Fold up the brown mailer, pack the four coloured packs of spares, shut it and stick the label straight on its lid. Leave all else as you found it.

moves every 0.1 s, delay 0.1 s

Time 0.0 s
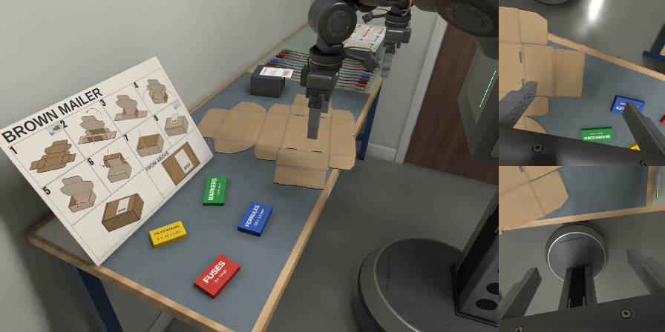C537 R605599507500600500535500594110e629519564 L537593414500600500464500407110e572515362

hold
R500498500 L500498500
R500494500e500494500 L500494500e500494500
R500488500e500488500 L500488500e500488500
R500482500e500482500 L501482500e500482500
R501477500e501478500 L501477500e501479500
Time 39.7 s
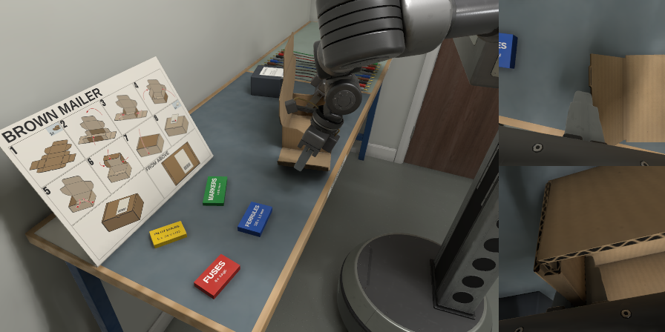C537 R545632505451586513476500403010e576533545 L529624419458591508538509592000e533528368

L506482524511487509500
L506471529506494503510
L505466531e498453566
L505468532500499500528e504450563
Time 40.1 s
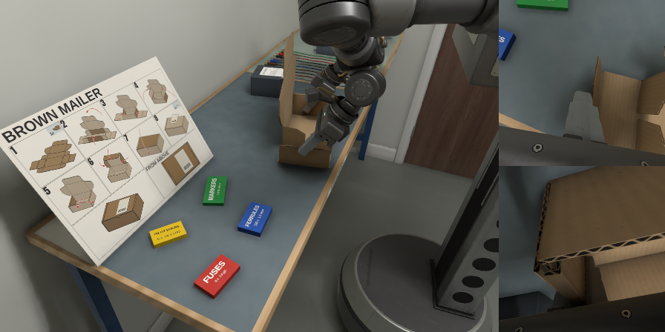C537 R545632505451586513476500403010e576533545 L532616428447584513523500597009e529518393

L504474533e508460555
L503482535500500500529e509473545
L502491537
L501499539500500500537
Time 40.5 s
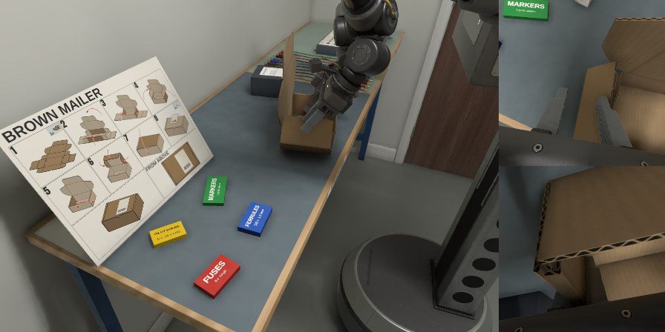C537 R546632506451586513475501403010e576533545 L534606441447584512523500597051e533506412

L500509538
L498516534
L496521526499499500500
L496524517497498501500
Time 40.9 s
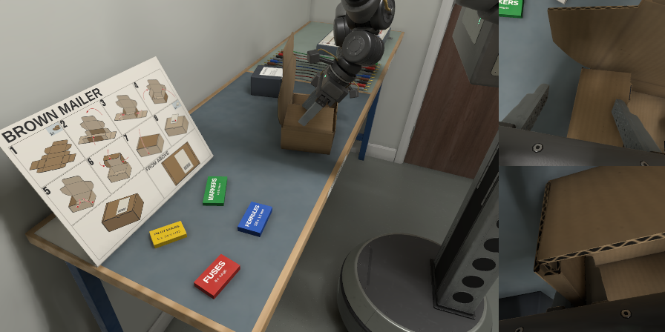C537 R546632506451586513475501403010e576533545 L535610455447584512523501597082e534511424

L495528509495497501500
L495530503494496501500
L494529495495496501500
L494527490496497501489
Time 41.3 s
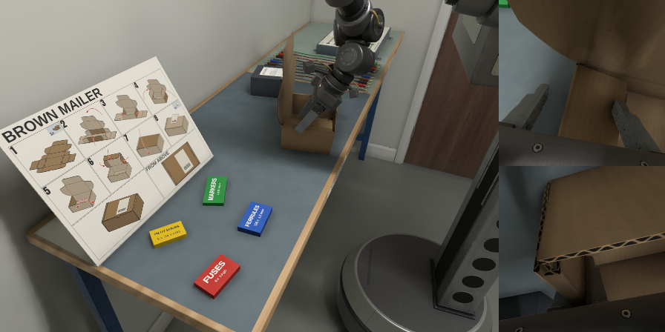C537 R546632506451586513475500403010e576533544 L533620458445584504519507598082e536521432

L494524491e499519502
L496520495499499500465
L497514497499500500500
L498508497499500500461
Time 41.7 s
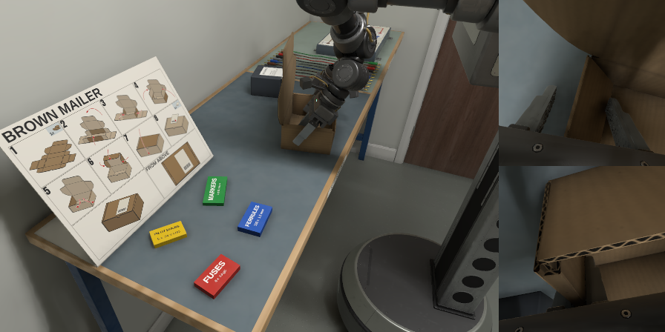C537 R546632506451586513475500403010e576533545 L532629455444583501516510598050e536527432

L498504496
hold
hold
L497501498499500501490
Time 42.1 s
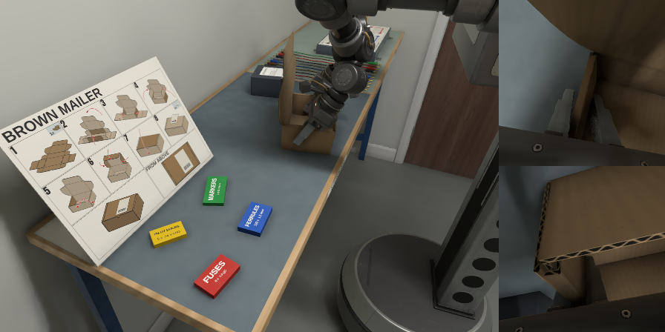C537 R545632505451586513475500403010e576533545 L532630455445584502517509598021e535527431

L497500498499500501490
L497500499498499501491
L497500499498499501492
hold
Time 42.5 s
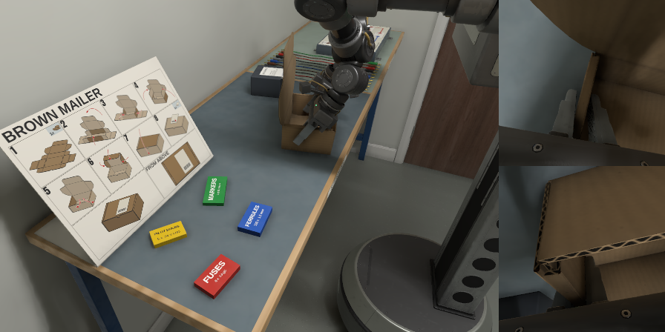C537 R545632505451586513476500403010e576533545 L532630454445584503518508598015e534527429

L497503500499499501500
L497505500500500501500
L497508500501500500500
L497510501502501500500
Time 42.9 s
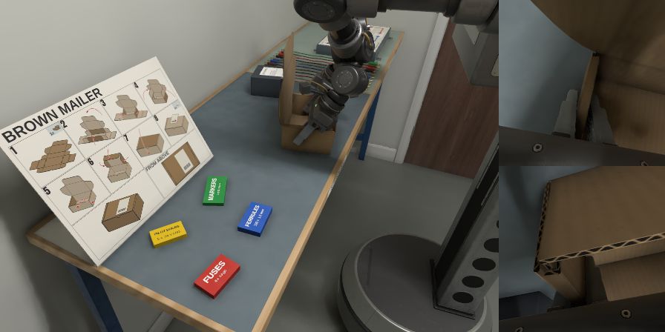C537 R545632505451586513475500403010e576533545 L532630454446584506520506598013e533527426

L497513501502501500506
L497515500502501500500e497517489
L497515500502501501500e499520490
L496514500e500522493
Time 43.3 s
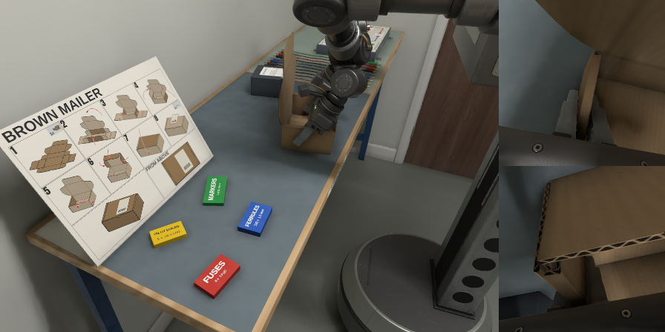C537 R545632505451586513475500403009e576533545 L532631455449585509521502598011e532529420

L496513501501502504500e499520497
Le501515503
hold
hold
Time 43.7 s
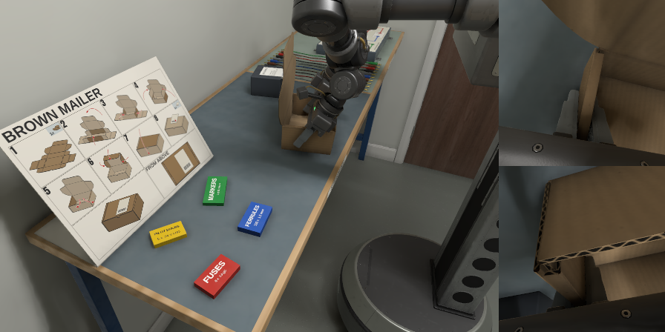C537 R545632505451586513475500403009e576533545 L533632455450586510521501598011e531531418

hold
hold
R496502502501500505527 L495508500501502505504
R496498501501498505500 L495507500
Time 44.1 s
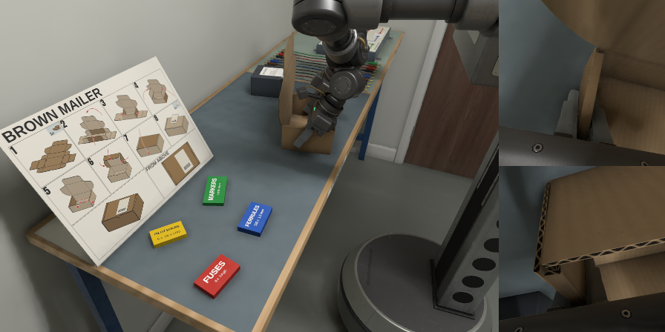C537 R545632505451586513475500403009e576533545 L533632455450586510521501598011e531531418

R496494501
R497491501501499503500
R498481500
R499469499500500500500
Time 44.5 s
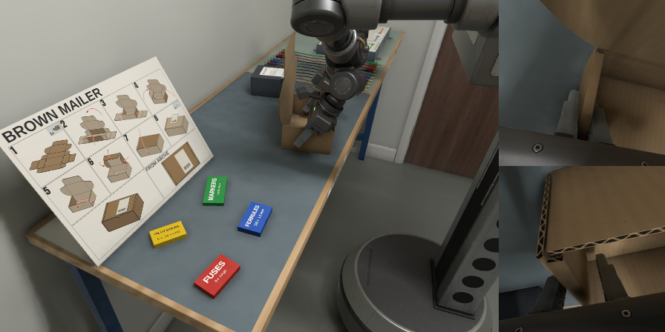C537 R545629506448584512477500403036e576530545 L533632455450586511522500597010e531531417

R504460499498501494500
R511460499494502488464
R514469504486509486500
R514480510479516487500e523486552
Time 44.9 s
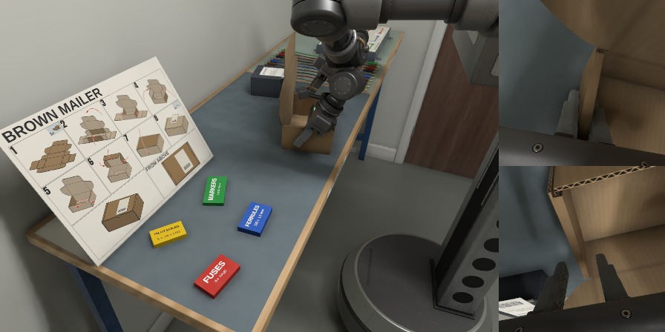C537 R548614505456589509475497403030e579517552 L533632455450586511523500597010e531531417

R513489515474521489500e530498561
R512493516473522491500e535509563
R511495515473522491500e539517561
R509494515473523491500e542518556 L495507499
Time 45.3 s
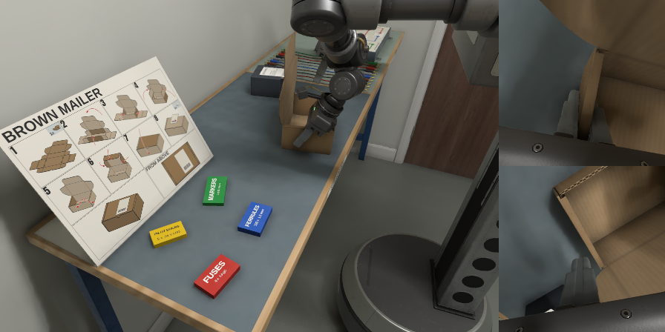C537 R554609511468594487447471420000e592519576 L533632455450586511523500597010e531531417

R508493514473523491500
R507493514473523491500
R503495513474523490500
R498496512475524489500
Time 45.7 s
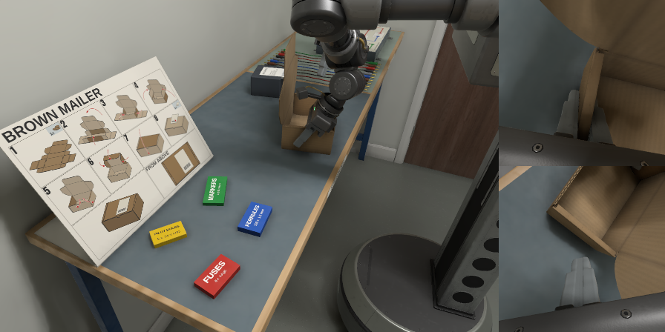C537 R557606517471588462422456455000e609527594 L533632455450586511523500597010e531531417

R493498510477524488500
R490499508477524488500
R489499508477524488500
R489498509477524487500
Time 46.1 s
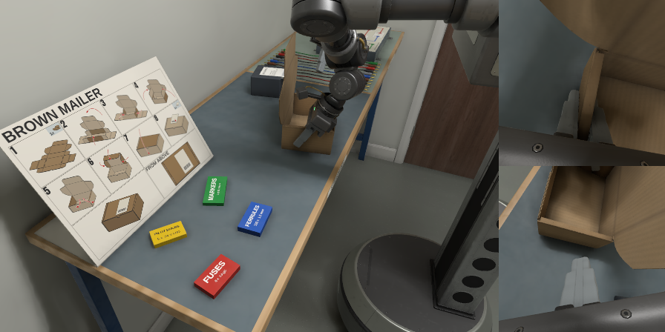C537 R555605520469577445407462498000e621536601 L533632455450586511523500597010e531531417

R488498509477524487500e520516509
R486498509478525487500
R481500510478524487500
R473500511480522489500
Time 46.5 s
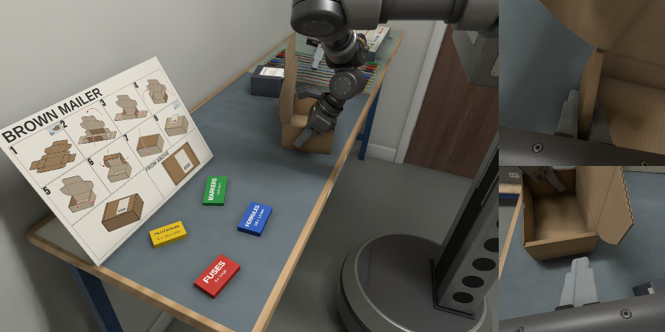C537 R550604524461565434409485539000e628542604 L533632455451586511523500597010e531531417

R460502508486515493500
R452503500
R461504484
R478503471501499500530
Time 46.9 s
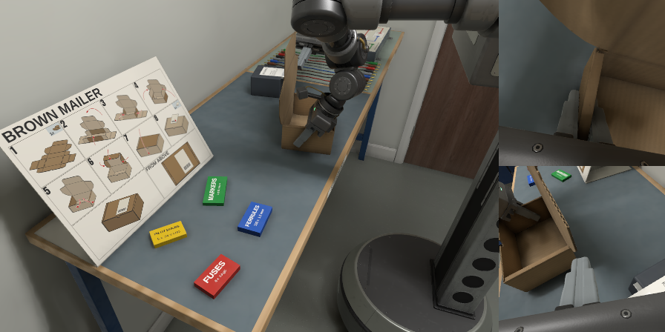C537 R535604526455557431417500555000e620547599 L533632455451586511523500597010e531531417

R496503474501496500500e483500489
R504502485500493500540
R509503491500490500540
R511502490500488500540
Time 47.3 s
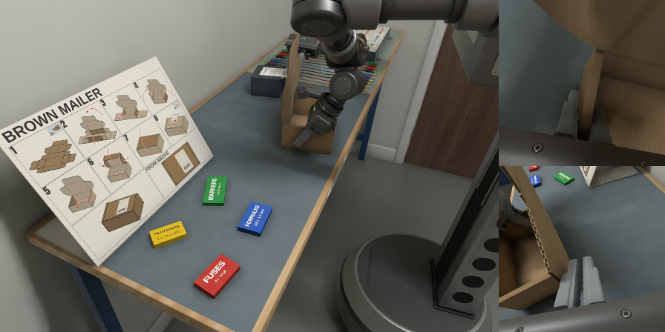C537 R534605518459557429413500550020e615547596 L533632455450586511523500597010e531531417

R514501485500487500539
R514500479500487500500
R510500474500488500500
R503500472500489499500
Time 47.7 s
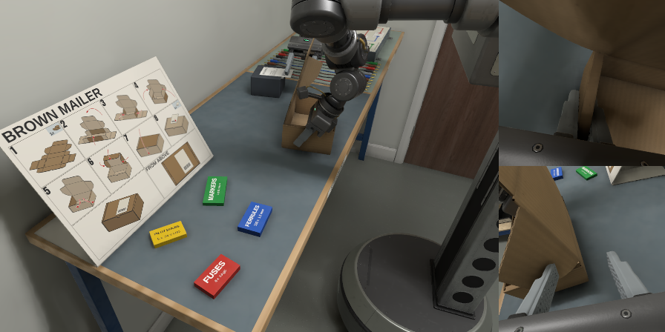C537 R539605512471557423406499534066e611546594 L533632455450585514525499597010e531531416

R496501471500491499500
R490501472500494499478
R487500476500497500500
R486500481500499500460
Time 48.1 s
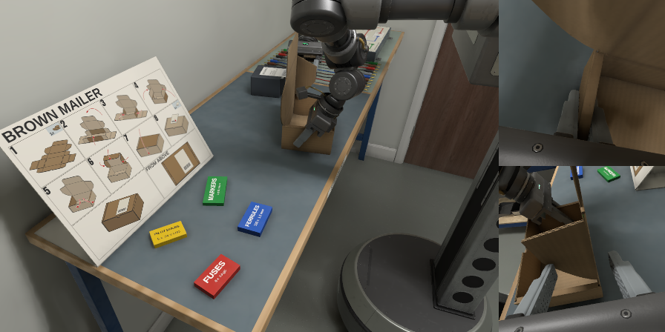C537 R537606501480557420403500524067e603546586 L533632455450586511523500597010e531531417

R488501489500500500460
R490501494500500500460
R493501499500500500465
hold
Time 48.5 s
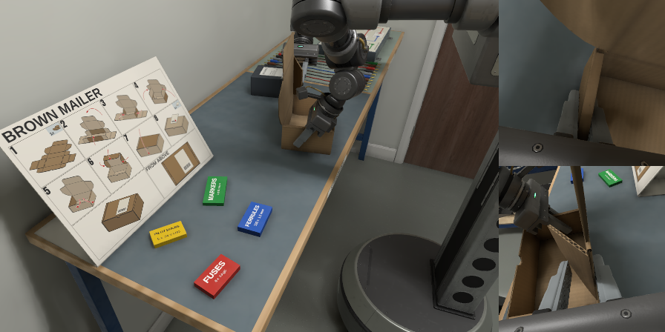C537 R533605497481557420403500523014e600547583 L533632455450586511523500597010e531531417

hold
hold
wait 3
L495502500501500505527
L495498501501502505500
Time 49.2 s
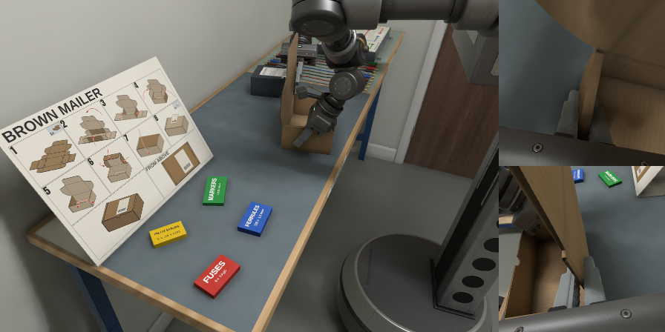C537 R533605498481557420403500523007e600546583 L533632455450586512523500597010e531531416

L495494501
L496490501
L498480501
L501468500500500501500
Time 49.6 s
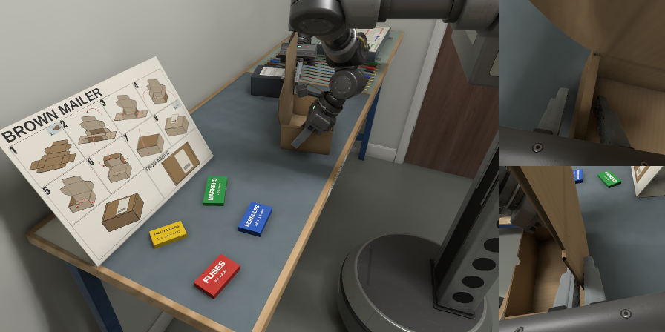C537 R533605497481557420403500523007e600547583 L531629455448584513525500597037e531528417

L508459497499500494500
L514456490497499488540
L519461471497497489540e501455471
L520470452498493492540e502464466
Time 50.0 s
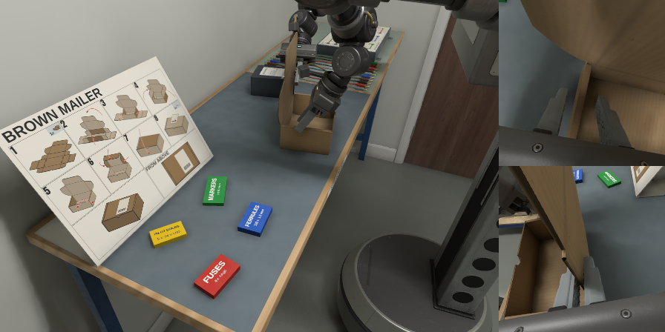C537 R533605497481557420403500523007e600547583 L535613452456589511524500597043e531512410

Re499497500 L509480440500485494532e502474453
L494487438501475493500
L479494443501468491500
L470499452501464491500
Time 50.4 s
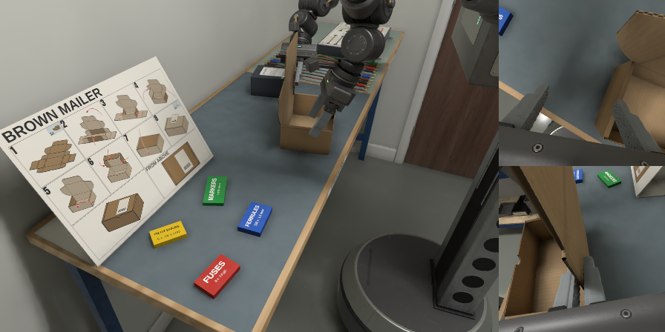C537 R533605498481557420403500523007e600546583 L536605430463593501500499600082e532504388

L463506461502463491500
L458511470503463491500
L453518480505464492500
L447524487506463494500e497528488
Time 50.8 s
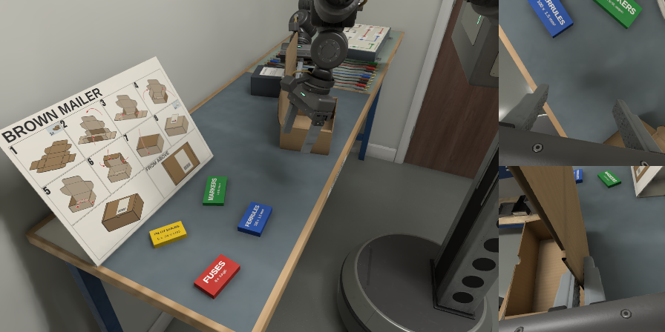C537 R533605497481557420403500523007e599546583 L521608415478597489451499587082e534508372

L445528491507463495500e495532497
L445528492507463495500
L445528493507464495500
L444527494507464495500
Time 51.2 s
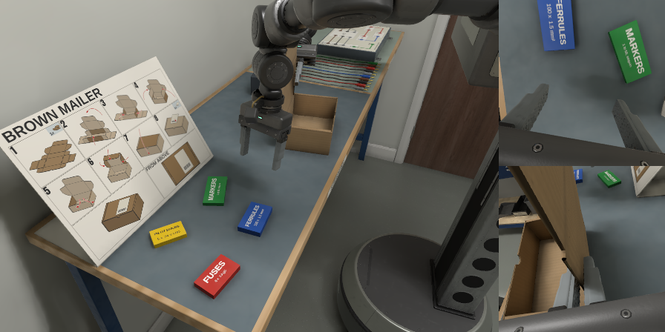C537 R533605497481557420403500523007e600546583 L499619411492599491414498551082e531521374

L446525494508465496500
L451521496507468498500
L469512498505480500500
L488505501502492501500
